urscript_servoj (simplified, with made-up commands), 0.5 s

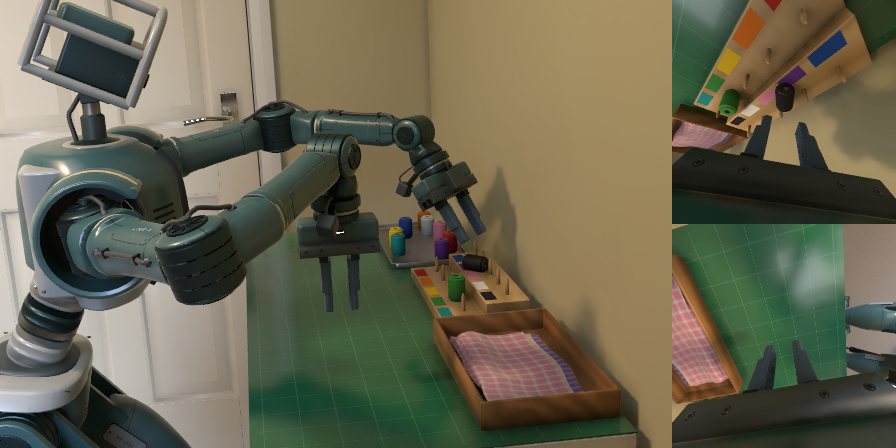R joints 101 63 -84 119 -78 101 -32, 380 -260 133, 0 0 -100, -100 1 0, 24. L joints 99 29 -99 69 101 -56 -20, 655 107 113, 40 -37 -84, 83 54 15, 35. Torso joints 252. Base. Camera 262 -1543 582, 9 96 -25, 99 -11 -6
right: servoj([1.7671, 1.1033, -1.4742, 2.0745, -1.3562, 1.7619, -0.5632])
right: rq_move(199)
left: servoj([1.7321, 0.4981, -1.7202, 1.1997, 1.7680, -0.9840, -0.3549])
left: rq_move(175)
set_torso([0.252])
set_base([0.000, 0.000, 0.0000])

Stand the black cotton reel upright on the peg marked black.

left: servoj([1.7136, 0.4963, -1.7107, 1.1754, 1.7915, -0.9862, -0.2215])
